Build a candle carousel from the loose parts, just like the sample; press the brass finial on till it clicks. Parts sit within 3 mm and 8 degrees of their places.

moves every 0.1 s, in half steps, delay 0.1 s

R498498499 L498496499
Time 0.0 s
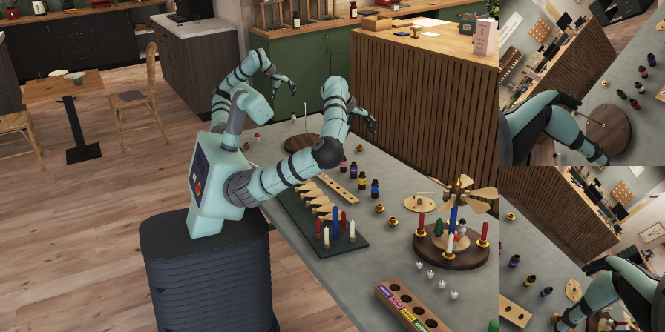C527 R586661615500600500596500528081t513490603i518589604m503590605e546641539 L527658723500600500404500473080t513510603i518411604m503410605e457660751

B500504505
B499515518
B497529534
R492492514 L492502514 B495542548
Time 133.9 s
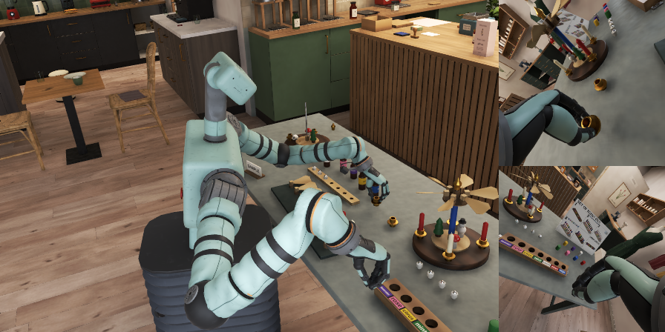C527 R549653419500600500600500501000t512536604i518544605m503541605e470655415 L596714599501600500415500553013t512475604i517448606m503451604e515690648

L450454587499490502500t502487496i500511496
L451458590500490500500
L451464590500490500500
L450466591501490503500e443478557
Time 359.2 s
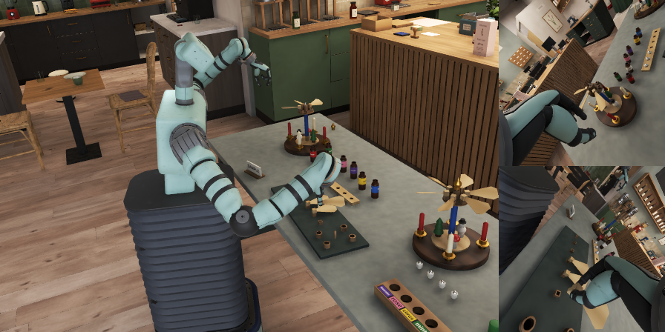C527 R545698571500600500509500600001t513530604i513551605m506537553e483680521 L504653763501600500400501501010t513477604i513444605m505464563e422653770

R492440471502536501500 L443492568502474501500
R493440470500536500500 L451492559502478501500
R493440470500538500500e479470473 L463494543502484501500
R492442471500538500500e480470476 L479496522502490501500
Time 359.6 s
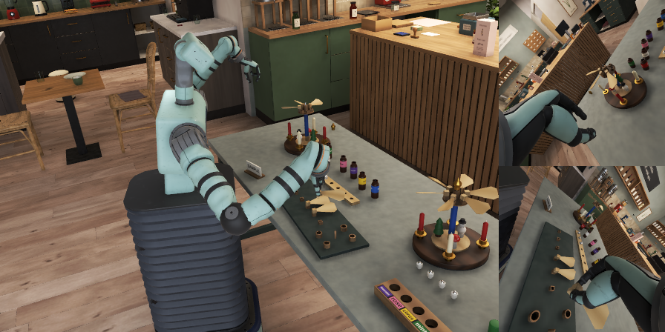C527 R543685564500600500537500593001t513530604i513551605m506537553e478673514 L493652776501600500401501485010t513477604i513444605m505464563e415656768

R493442470500536500500
R491440469500536500500
R490440470500538500500
R490440470500538500500
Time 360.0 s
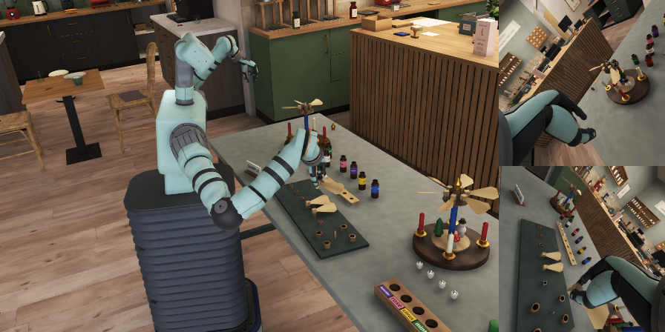C527 R542672558500600500562500579001t513530604i513551605m506537553e473663508 L493652776501600501401501484010t513477604i513444605m505464563e415656768

R490440470500536500500e480454483
R492440471500536500500e479454485
R492442471500536500500e482452487
R493452477500530500500e483458489
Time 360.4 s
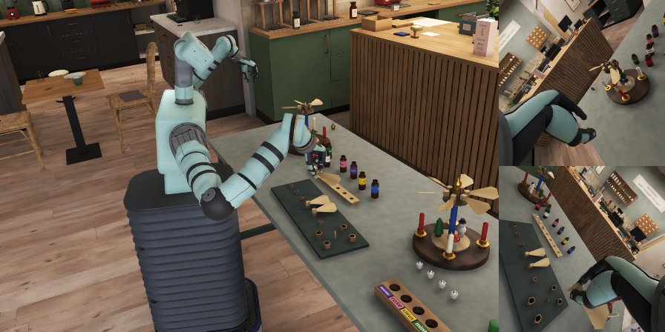C527 R540659551500600500581500558001t513530604i513551605m506537553e469652505 L493652776501600501401501484010t513477604i513444605m505464563e415656768

R495462482500522500500
R496478491500512500500
R498494496
hold
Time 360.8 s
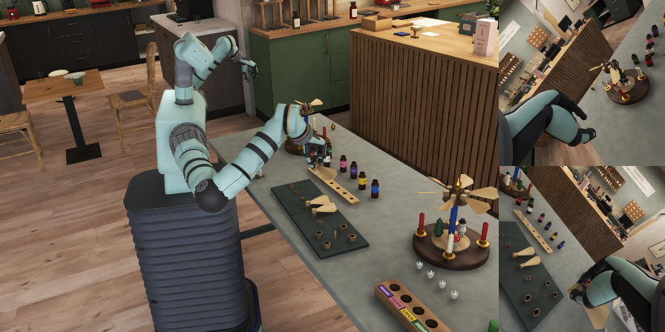C527 R540654549500600500587500549001t513530604i513551605m506537553e467647504 L493652776501600501401501484010t513477604i513444605m505464563e415656768

R498498499
hold
hold
B499504503
B496515510
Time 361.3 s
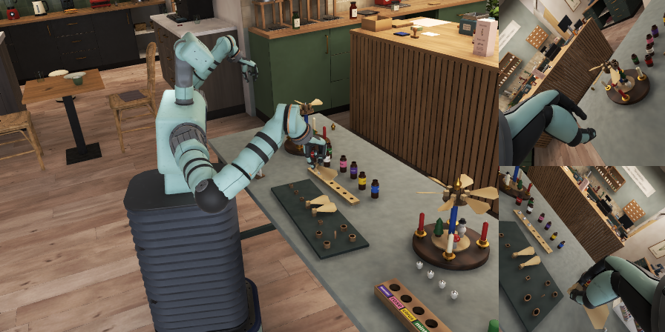C527 R541655550500600500587500550001t513530604i513551605m506537553e467647504 L492652777500600501401501483010t513477604i513444605m505464563e414656769

B493530520
B490542528
B488549533
B487550533
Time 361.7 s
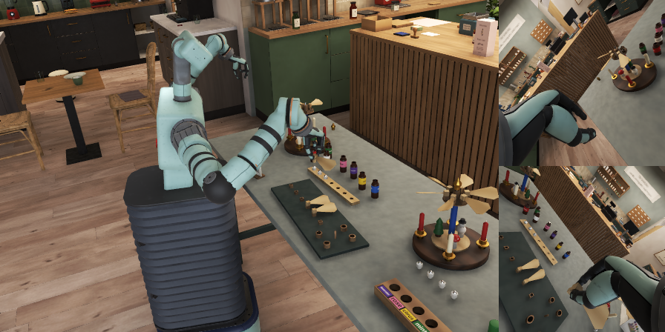C527 R541654576500600500583500556001t513530604i513551605m506537553e472647524 L475652798500600501403501476010t513477604i513444605m505464563e398657783

Rt503512496m500501499 B489544529
L500490488500500500500 B492532521
B496517512
B499509507
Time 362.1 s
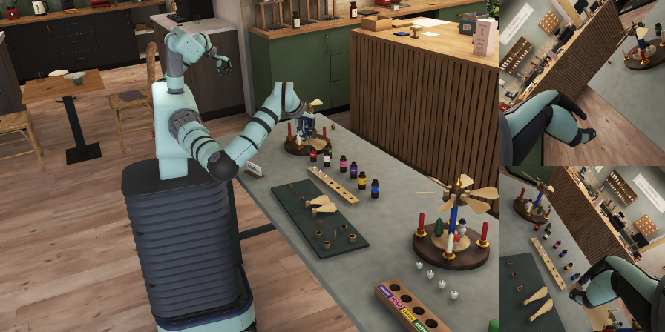C527 R539654599500600499579500562002t514530604i513551605m506538552e474648542 L458652817501600500405501469010t513477604i513444605m505464563e383656796

B501516511
L500498500 B502531520
Rt500512496 B501544528
B501551533
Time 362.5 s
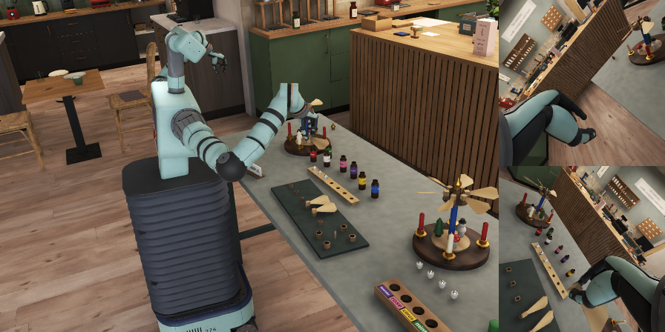C527 R542656615499600501575500566002t514530604i513551605m506538552e478647558 L449651828500600501407500464010t513477604i513444605m505464563e374656806

B501552533
B501545529
B501531521
B500515511
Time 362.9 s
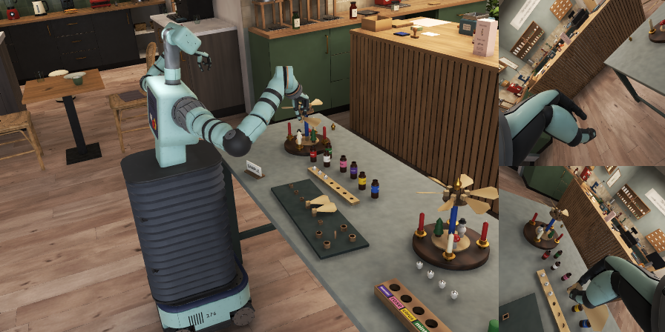C527 R539654650500600499569500572002t514530604i513551605m506538552e483647583 L428653854501600499410500456010t513477604i513444605m505464563e357656821

hold
R501502487503500499500
hold
hold
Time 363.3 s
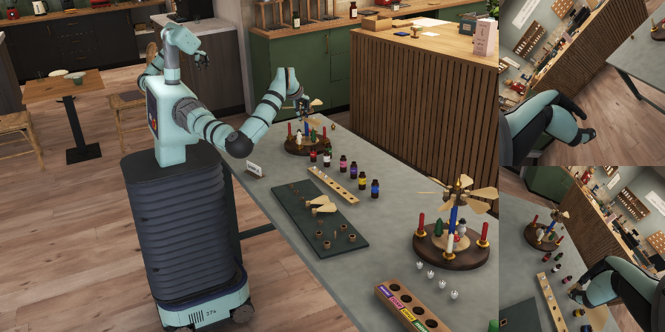C527 R540655648500600501569499573002t514530604i513551605m506538552e483648584 L428651851500600501410501455010t513477604i513444605m505464563e356656821

hold
hold
hold
R499498494
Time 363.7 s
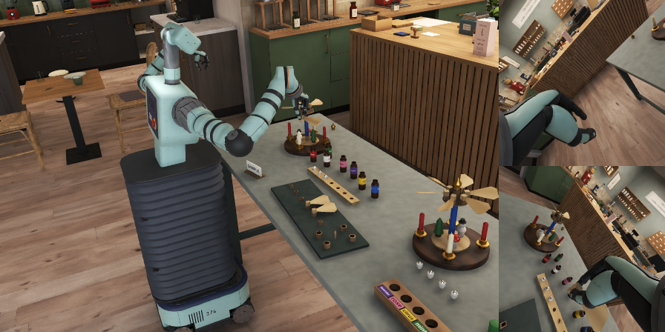C527 R540654649500600500569500573002t514530604i513551605m506538552e483648584 L428652853501600500411500455010t513477604i513444605m505464563e356656821

hold
R498498499
R501500517500502500500
R506504539500506500500
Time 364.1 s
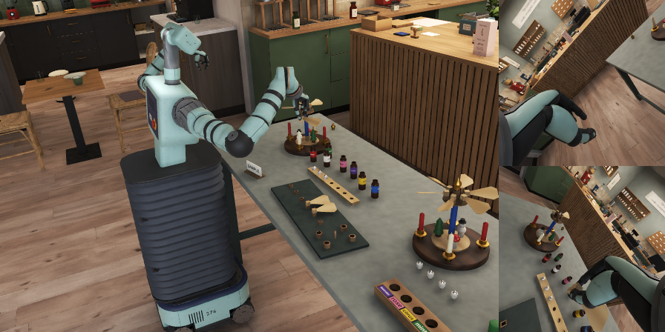C527 R540655650500600500569500572002t514530604i513551605m506538552e484647584 L428652852500600500411501455010t513477604i513444605m505464563e356656821

R513508562500510500500
R516512583500514500500e556498542
R522512594501514498500
R524510598501514498500
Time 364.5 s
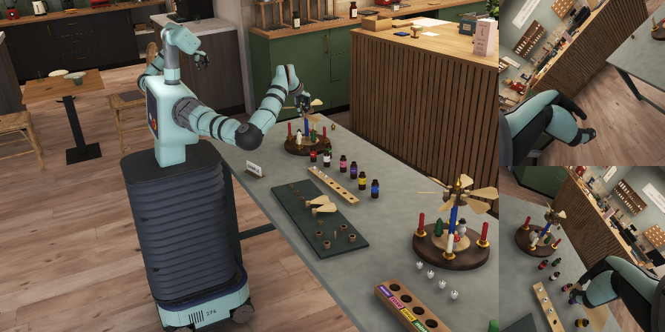C527 R545658670500600500577500564002t514530604i513551605m506538552e495646593 L428652852500600500411500455010t513477604i513444605m505464563e356656821

R524508598501516498500
R524508598501516498500
R524508598501514498500
R523508595503514499500e551516596
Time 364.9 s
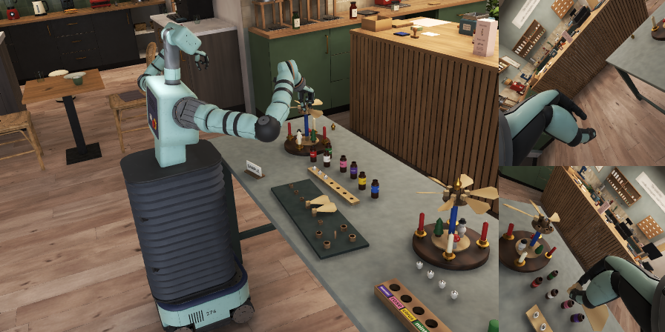C527 R549660689500600499583501556002t514530604i513551605m506538552e509647612 L428652852500600500411500455010t513477604i513444605m505464563e356656821

R522510596503516499500
R522514596501516498500
R519514597501514498500
R516516595501514498500
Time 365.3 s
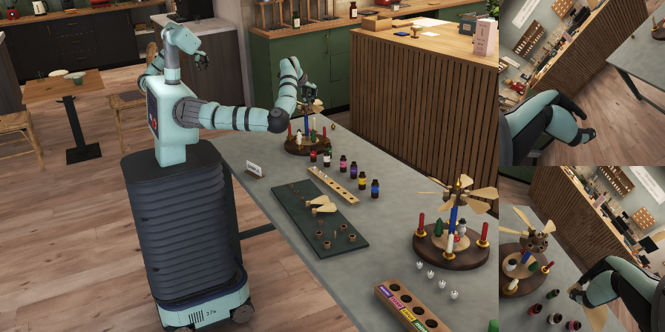C527 R554664711499600500589501546002t514530604i513551605m506538552e517648633 L428652852500600500411500455010t513477604i513444605m505464563e356656821

R512522595501516498500
R507528594501516498500
R502530584501514498500
R494530570501510498500
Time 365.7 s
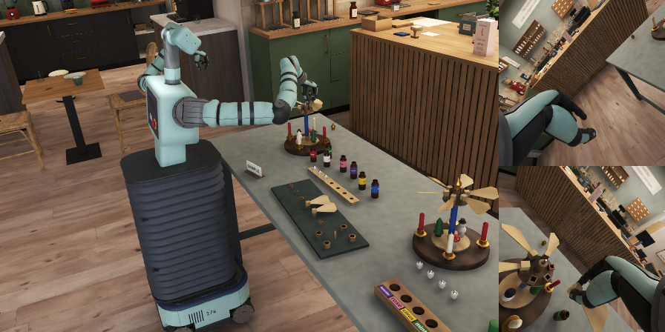C527 R556671733499600499594501535002t514530604i513551605m506538552e518649653 L428652853500600500411500455010t513477604i513444605m505464563e356656821

R491526549501508498500
R493520531501506498500
R493510515
hold
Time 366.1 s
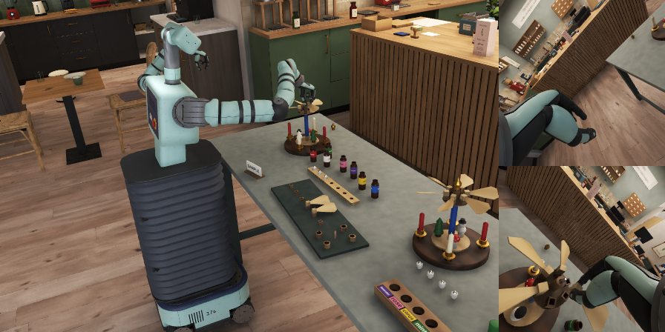C527 R555675739500600499595500532002t514530604i513551605m506538552e517650661 L428652853500600500411500455010t513477604i513444605m505464563e356656821

hold
R499496497
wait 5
R498498496500502500500t500512496
R497500493495504497500
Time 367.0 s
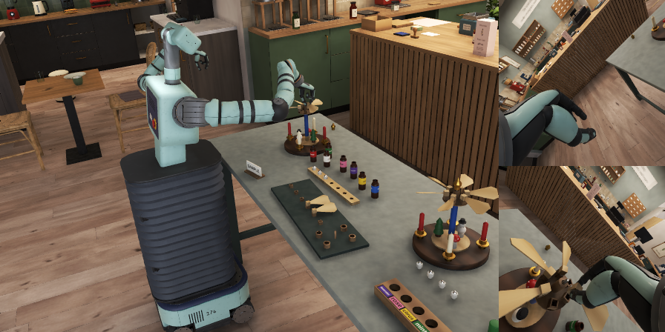C527 R555675739500600499595500531002t514530604i513551605m506538552e517650661 L428652852501600500411500455010t513477604i513444605m505464563e356656821

R495500490491504492500
R495502490491504492500
R497506493
R498508496
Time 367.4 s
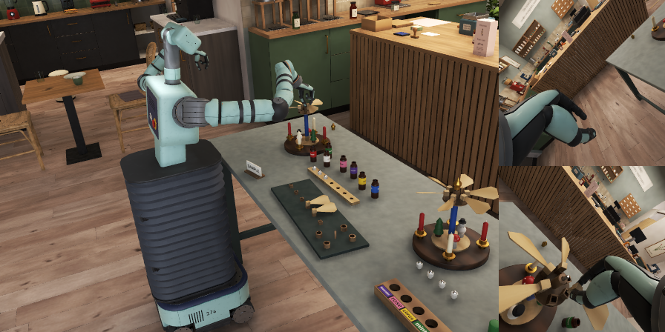C527 R554676738505600494596497529002t513530604i513551605m506538552e517650662 L428652853501600500411500455010t513477604i513444605m505464563e356656821

R499508497
R498508499
R497508498
R498508496
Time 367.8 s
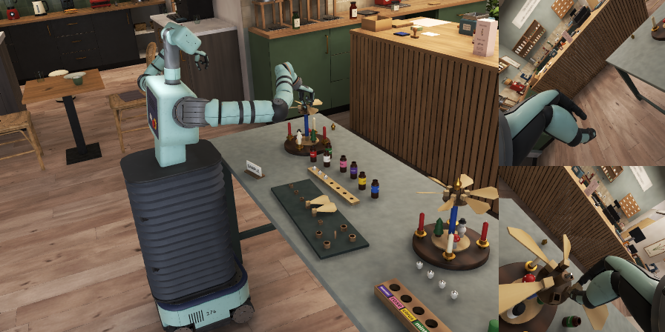C527 R554678738504600494596498529002t513530604i513551605m506538552e517652661 L428652852500600500411500455010t513477604i513444605m505464563e356656821

R499506497
hold
hold
R498496496t500510497
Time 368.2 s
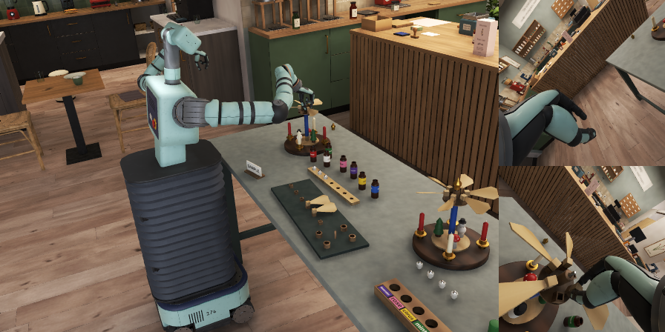C527 R554680738504600494596498529002t513530604i513551605m506538552e517652661 L428652852501600500411500455010t513477604i513444605m505464563e356656821

Rt500505499i501495499
Rt501500500i500501500
Rt500499500
Rt500498500i500502500
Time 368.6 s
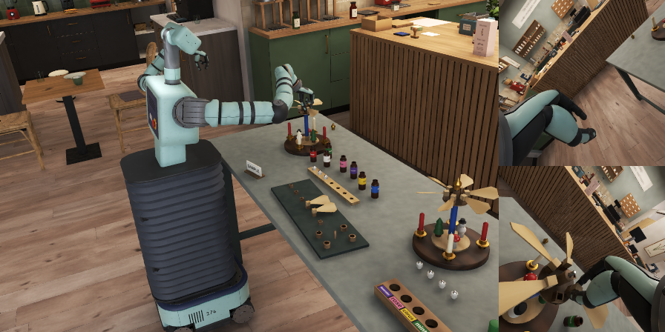C527 R554680738504600494596498529003t513529605i513552605m506538552e517652661 L428652852501600500411500455010t513477604i513444605m505464563e356656821

Rt500498500i500502500
Rt500497500i500503500
Rt500497500m500500501
Rt500497500i500501500m500499505
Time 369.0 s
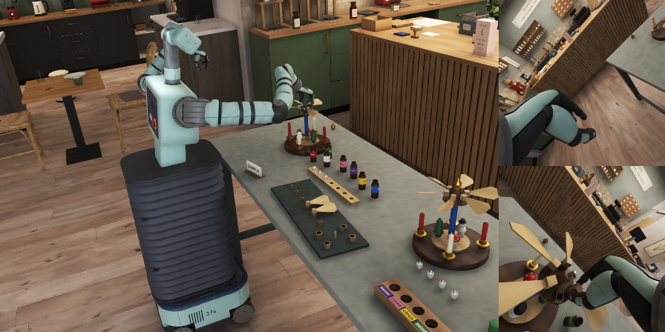C527 R554680738504600494596498529007t513526605i513554605m506538552e517652661 L428652852501600500411500455010t513477604i513444605m505464563e356656821

Rt500497500m500498506
Rm500499506
Ri499500500m500500503
R499494497m500500502
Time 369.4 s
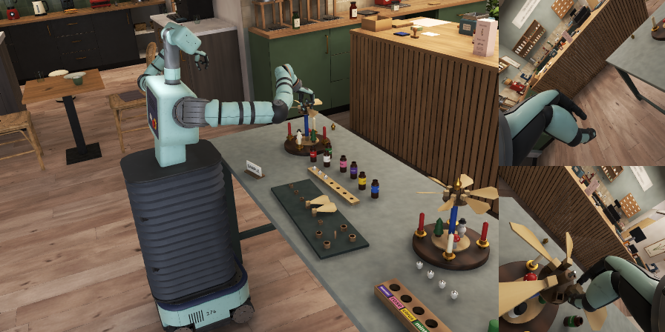C527 R554680738504600494596498529010t513523605i513555605m506536558e517652661 L428652852501600500411500455010t513477604i513444605m505464563e356656821

R499482497m500500502
R498468496t500499500i500501500
R496464491500498500500t500497500i500503500m500500502
R497466482500494500500
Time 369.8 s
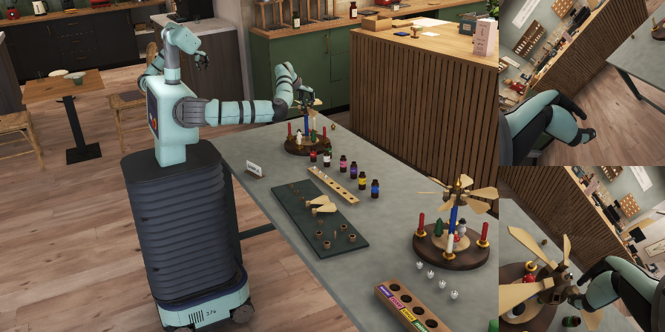C527 R554675738504600494596498529011t513523605i513556605m506536560e517650661 L428652853500600500411500455010t513477604i513444605m505464563e356656821

R494472456502486501500m499500502
R492476426502478501500
R490482404502472501500
R490490392501470503500e490520392
